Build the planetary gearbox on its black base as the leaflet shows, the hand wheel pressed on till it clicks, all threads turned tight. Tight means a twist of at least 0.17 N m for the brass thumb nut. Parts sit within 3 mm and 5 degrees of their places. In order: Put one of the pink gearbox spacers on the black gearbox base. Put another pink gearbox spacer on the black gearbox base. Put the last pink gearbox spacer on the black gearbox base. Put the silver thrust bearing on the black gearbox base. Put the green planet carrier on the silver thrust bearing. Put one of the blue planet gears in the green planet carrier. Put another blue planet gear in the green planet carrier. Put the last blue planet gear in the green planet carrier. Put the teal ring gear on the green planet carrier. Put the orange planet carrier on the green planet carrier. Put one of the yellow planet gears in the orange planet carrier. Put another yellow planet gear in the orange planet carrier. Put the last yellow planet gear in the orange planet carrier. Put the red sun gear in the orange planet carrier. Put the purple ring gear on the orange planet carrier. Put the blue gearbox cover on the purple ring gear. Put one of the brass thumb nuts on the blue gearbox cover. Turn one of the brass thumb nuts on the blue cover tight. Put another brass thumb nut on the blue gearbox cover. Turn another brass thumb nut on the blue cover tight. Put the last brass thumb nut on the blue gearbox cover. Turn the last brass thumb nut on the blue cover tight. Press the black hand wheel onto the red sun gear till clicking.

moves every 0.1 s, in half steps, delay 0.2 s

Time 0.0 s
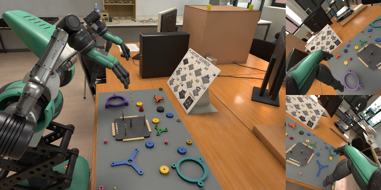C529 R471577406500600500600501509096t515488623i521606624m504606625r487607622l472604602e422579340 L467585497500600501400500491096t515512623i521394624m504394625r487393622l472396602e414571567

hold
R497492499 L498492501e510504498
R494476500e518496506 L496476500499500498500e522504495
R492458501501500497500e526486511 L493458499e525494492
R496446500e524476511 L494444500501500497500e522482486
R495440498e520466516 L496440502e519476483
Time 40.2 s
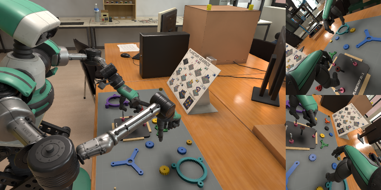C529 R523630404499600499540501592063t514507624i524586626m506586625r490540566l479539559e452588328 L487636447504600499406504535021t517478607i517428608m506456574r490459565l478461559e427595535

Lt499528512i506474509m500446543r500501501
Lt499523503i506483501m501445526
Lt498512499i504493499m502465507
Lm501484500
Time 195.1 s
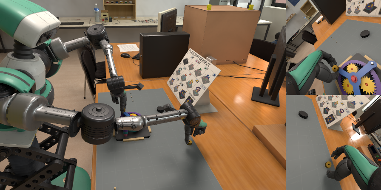C529 R555649420499600499557501582047t515516624i524578626m506578625r490540566l478539560e468589366 L477639460500600501502501400023t515472625i524435626m507434625r490460566l479461559e445558504

L498500501500588500500t504465484i497518493m499515493l501500497
L498498501499608498500r500500497e467464551
L498498501499614498500m500514494r500500497l501499498
L500498500500614500500l500500498e451478575
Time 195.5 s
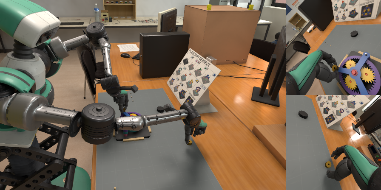C529 R555649420499600499557501582047t515516624i524578626m506578625r490540566l478539560e468589366 L477639460500600500468500405016t516468624i524438625m505438624r490460563l479461557e442555508

L502498499500614500500t502470487i497516494m501513494r500500497l500500498e442486583
L502498499500614500500t502473489i498515495m500512495l500500498e434492584
L502498499500614500500t501476491i498513496m500510496r500499497l500499498
L504498498499610498500t501479493i498511497m500509497l500499498e433530583
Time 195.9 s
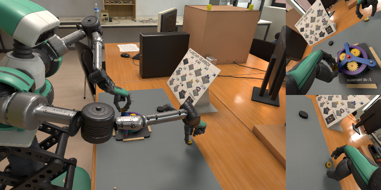C529 R555649420499600499557501582047t515516624i524578626m506578625r490540566l478539560e468589366 L476639460499600500409500460015t516468624i524438625m506438624r490460560l479461555e433551523

L501500497500606500500t501483494i498508497m500507497l500499498
L501500497500590500500t501485495i499507498m500505498r499499498e464498528
L501500497498572501500t501487496i499506498m500504498l500499499
L501500497498562501500t501483495i499508498m500506498r499499499
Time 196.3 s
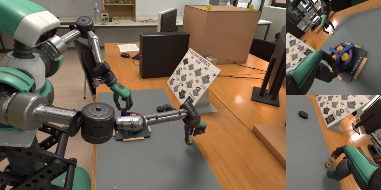C529 R555649420499600499557501582047t515516624i524578626m506578625r490540566l478539560e468589366 L476639460499600501407499537016t515469624i523438625m506438624r491459558l479459552e419554538

L501500497499558498500t502476492i498510497m500509497r500498499e499514507
L500498496499558498500t503474490i498511496m500509496e499554524
L500498496498562501500t502475491i498510497e505582526
L501500497499566503500t502477492i499509497m500507497e513590516
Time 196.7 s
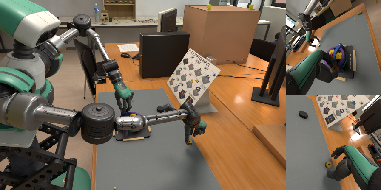C529 R555649420499600499557501582047t515516624i524578626m506578625r490540566l478539560e468589366 L476639460500600501435499576016t515470624i524439625m506439624r490458556l478458551e417552540

L501498497501572502500m500506497e521590504
L499498498500590500500t501478493i499508497
L499498498498606501500t500480493m500505498
L498498496499614503500
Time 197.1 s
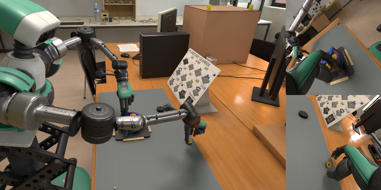C529 R555649420499600499557501582047t515516624i524578626m506578625r490540566l478539560e468589366 L477639460500600501475499597016t516470624i524439625m506439624r490457556l478458551e419570543

L498498496499602503500
L498496496499562503500t500480493i498510497m500507497
Lt500479493m500508497
hold
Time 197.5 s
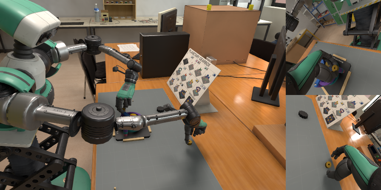C529 R555649420499600499557501582047t515516624i524578626m506578625r490540566l478539560e468589366 L477639460501600500548499588016t516469624i524437625m506438624r490457556l478458551e430578534

L497498497t499480493
Lt499487496i499507498m500505498
L497498497501494502500t500497499i500502499m500501499
L497498497500476500500t500501500i500499500m500499500e487490514
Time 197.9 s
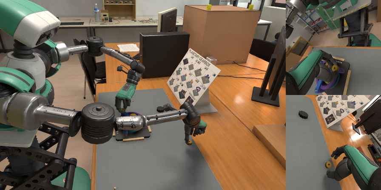C529 R555649420499600499557501582047t515516624i524578626m506578625r490540566l478539560e468589366 L477639460500600500556500583016t516469624i524437625m506438625r490457556l478458551e432579532

L497498497500438500500i500498500m500498500
L497498499502404499500t500500499i500497500m500498500
L498500501500388500500t501499499e436474553
L497500499500390500500e442454542
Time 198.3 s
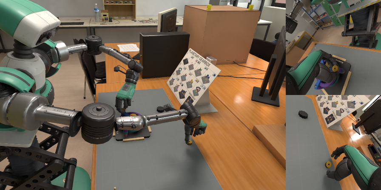C529 R555649420499600499557501582047t515516624i524578626m506578625r490540566l478539560e468589366 L477639460500600501538499593021t515472625i525436625m506437625r490457556l478458551e429577536

L497498499500406500500
L497498499499420498500t501499500e472456512
L499500498499428498500e487452499
L499500498500430500500
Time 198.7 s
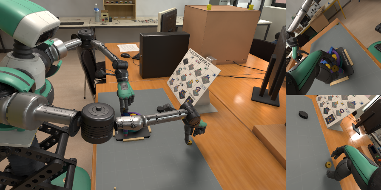C529 R555649420499600499557501582047t515516624i524578626m506578625r490540566l478539560e468589366 L477639460500600501464499593023t516472624i525434625m506435624r490457556l478458551e417570544

L499500498500428500500
L500500500500426500500
L500498500500416500500
L500498500499402498500e548502465
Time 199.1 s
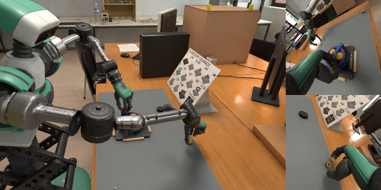C529 R555649420499600499557501582047t515516624i524578626m506578625r490540566l478539560e468589367 L476639460500600501423499564023t516472624i525434625m506435625r490457556l478458551e416563544

L502498499499392498500
L500500500500386500500e577494426
L500498500500384500500
L498498501503384501500
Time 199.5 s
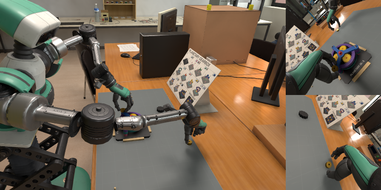C529 R555650420499600499557501582047t515516624i524578626m506578625r490540566l478539560e469589366 L476639460500600499400500502022t516472624i525434625m506435625r490457556l478458551e424564538

L498500501503384503500e566520414
L500500500503386503500e552494408
L497500499503386503500e536458406
L497498499501386502500e523444410
